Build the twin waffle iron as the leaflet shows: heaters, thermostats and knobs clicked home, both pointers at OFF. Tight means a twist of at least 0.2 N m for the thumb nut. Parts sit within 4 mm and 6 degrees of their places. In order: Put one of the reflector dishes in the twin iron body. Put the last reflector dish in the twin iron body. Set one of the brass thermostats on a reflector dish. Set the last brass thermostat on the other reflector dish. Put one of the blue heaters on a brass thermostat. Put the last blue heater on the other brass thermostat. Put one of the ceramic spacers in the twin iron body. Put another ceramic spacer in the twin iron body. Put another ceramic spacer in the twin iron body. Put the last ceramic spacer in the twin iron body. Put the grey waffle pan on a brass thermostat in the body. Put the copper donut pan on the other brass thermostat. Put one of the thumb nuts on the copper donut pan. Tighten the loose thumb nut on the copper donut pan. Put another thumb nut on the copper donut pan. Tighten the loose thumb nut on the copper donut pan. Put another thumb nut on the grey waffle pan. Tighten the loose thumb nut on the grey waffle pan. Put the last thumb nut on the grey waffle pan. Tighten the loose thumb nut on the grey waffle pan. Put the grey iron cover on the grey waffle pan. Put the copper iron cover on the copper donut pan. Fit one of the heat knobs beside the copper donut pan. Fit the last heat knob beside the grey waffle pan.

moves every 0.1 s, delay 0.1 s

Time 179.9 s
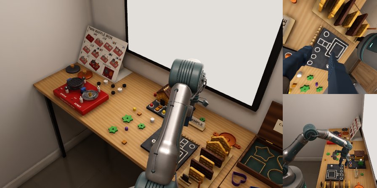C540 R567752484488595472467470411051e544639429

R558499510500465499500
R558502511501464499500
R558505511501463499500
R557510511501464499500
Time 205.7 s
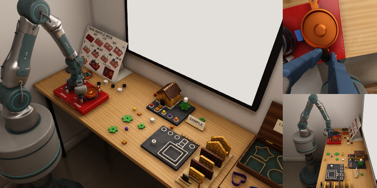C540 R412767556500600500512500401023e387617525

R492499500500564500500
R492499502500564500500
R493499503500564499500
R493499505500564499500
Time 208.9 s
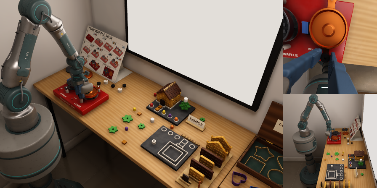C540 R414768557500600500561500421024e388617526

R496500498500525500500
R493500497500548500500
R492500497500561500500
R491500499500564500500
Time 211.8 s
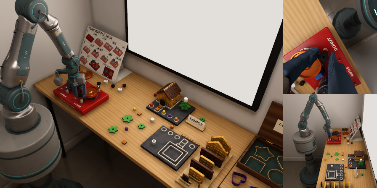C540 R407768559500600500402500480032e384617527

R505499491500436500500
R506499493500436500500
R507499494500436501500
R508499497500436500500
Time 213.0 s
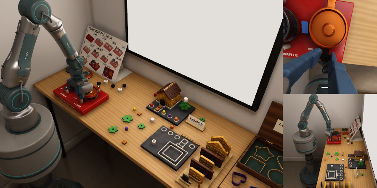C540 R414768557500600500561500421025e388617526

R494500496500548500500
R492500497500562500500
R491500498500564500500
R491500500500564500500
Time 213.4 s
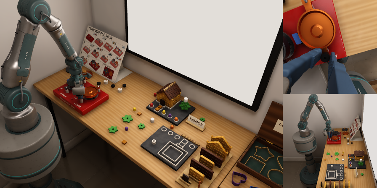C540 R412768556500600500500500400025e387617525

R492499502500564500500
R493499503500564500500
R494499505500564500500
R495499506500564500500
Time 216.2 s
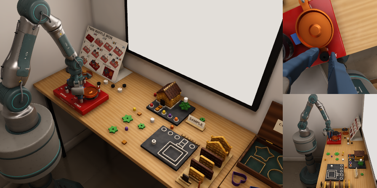C540 R413767556500600500540500409033e388617525

R500500502
hold
R498500499500505500500
R496500498500525500500
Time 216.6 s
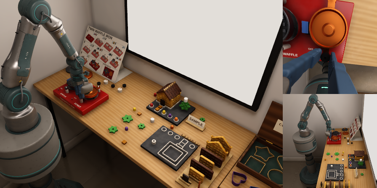C540 R413768557500600500561500421025e388617526

R494500497500548500500
R492500497500562500500
R492500498500564500500
R492500500500564500500
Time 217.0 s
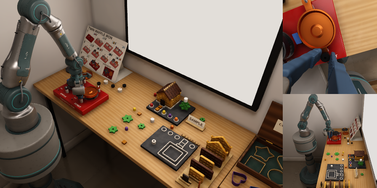C540 R412768556500600500500500400025e387617525

R492500502500565500500
R493500503500565500500
R494500505500564500500
R495500506500564500500
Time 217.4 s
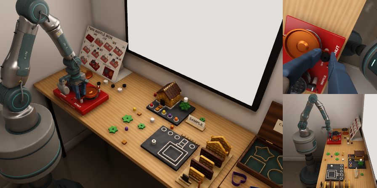C540 R409768557500600500422500437025e385617526

R497500506500564500500
R498500507500565500500
R500500507500565500500
R502500506500565499500
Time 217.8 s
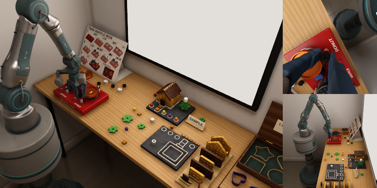C540 R408768560500600500402500521025e385617528

R503500505500560499500
R502499503500540499500
hold
hold
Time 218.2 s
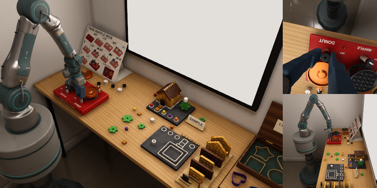C540 R409768562499600500437500578025e385618528

hold
hold
R498499501500500499510
R498498502500500499508
hold
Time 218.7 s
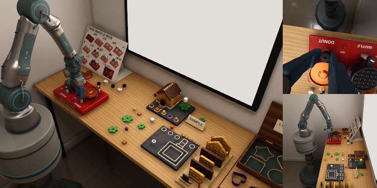C540 R409768562500600500438500578034e385618529

R498498499500496500500
R497499496500475500500
R496499493500452500500
R496499492500439500500
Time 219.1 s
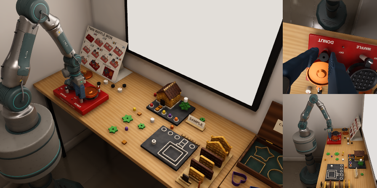C540 R408768562500600500422500563033e384617528

R497499491500437501500
R499499490500436501500
R501499490500436501500
R503499491500436500500
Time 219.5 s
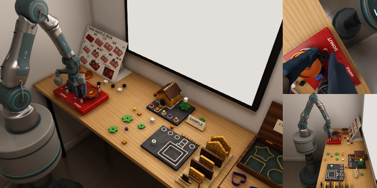C540 R407768558500600500402500480033e385617526

R505499492500436500500
R506499493500436500500
R507499494500436501500
R508499496500436500500
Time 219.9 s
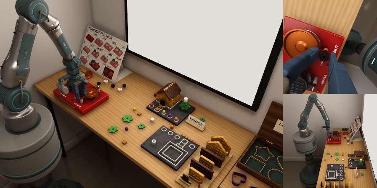C540 R409768556500600500454500411033e386617525

R509499498501436500500
R508498501501436500500
R507499503500440500478
R504500503500460500500
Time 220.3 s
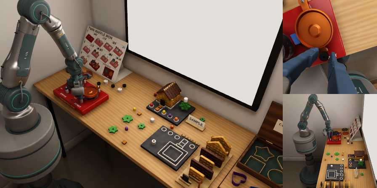C540 R413767556500600500540500408033e388617525

R500501502500483500500
R498500500
R498499498500505500500
R496499497500526500500
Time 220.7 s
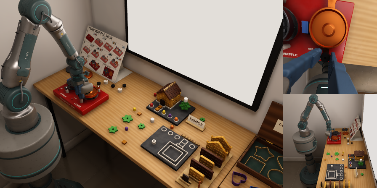C540 R414768557500600500562500421025e388617526

R494499496500548500500
R492499497500562500500
R491499498500564499500
R492499500500564499500
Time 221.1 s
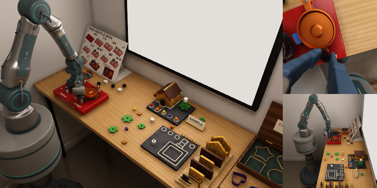C540 R412768556500600500500500400025e387617525

R492499502500564500500
R493499503500564500500
R494499504500564500500
R495499506500564500500
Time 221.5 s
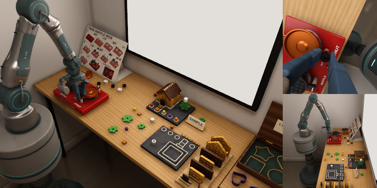C540 R409768557501600500422500437025e385617526

R497499506501564500500
R499499507501564500500
R500499507500564499500
R502499506500564499500
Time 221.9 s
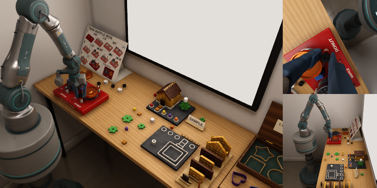C540 R408768560500600500402500521025e385617528

R503499505500560499510
R501498504500539499508
R499498503500516499500
R498498502
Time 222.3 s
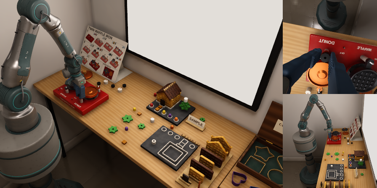C540 R409768562499600500438500578033e385618529

R499498500500495499500
R498498496500475500500
R496499493501452500500
R495499491501439500500
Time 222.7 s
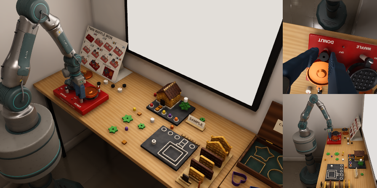C540 R408767562500600499423500563033e384617528

R496499491500436500500
R499499490500436500500
R501499490500436501500
R504499491500436501500
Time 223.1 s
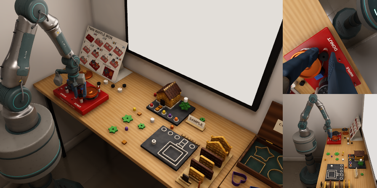C540 R407768558501600500402501480033e384617526

R505499492500436500500
R506499493500435500500
R507499494500435500500
R508499496500436500500
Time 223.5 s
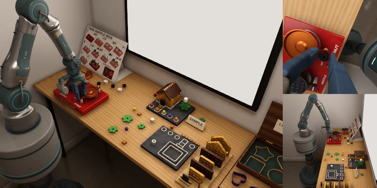C540 R409767556500600500455500411033e386616525

R508499498500436500500
R508499501500436500500
R507499503500440500477
R504500503500461500500
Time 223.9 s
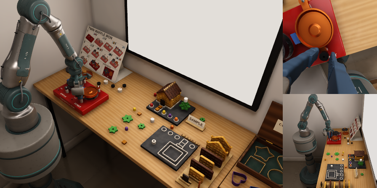C540 R413768556500600500541500409033e388617525

R500500502500484500500
hold
R498500499501504500500
R496500497501525500500
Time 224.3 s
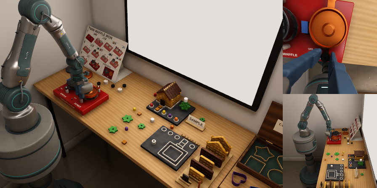C540 R414768557500600499561499421025e388617526

R494500496501548500500
R492500497500562500500
R492499498500564500500
R492499500500564500500
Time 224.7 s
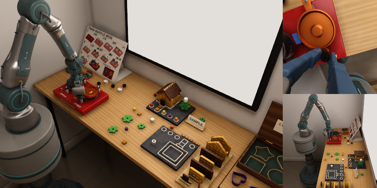C540 R412768556500600500501500400025e387617525

R492499502500564500500
R493499503500564500500
R494499504500564500500
R495499505500564500500
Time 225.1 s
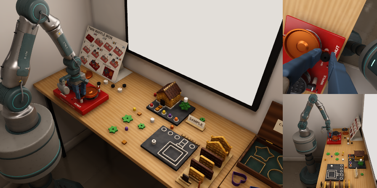C540 R409768557500600500422500437025e385617526

R497499506500564500500
R499499506500564499500
R500499506500564499500
R502499506500564499500
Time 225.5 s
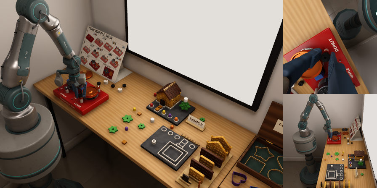C540 R408768560500600499402500521025e385617528

R503499505500560499500
R502499503500540499500
hold
hold
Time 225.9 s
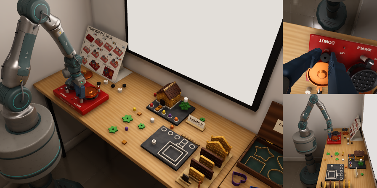C540 R409768562499600500438500578025e386618528

hold
R499498501500500499510
R498498501500500499507
R498498501
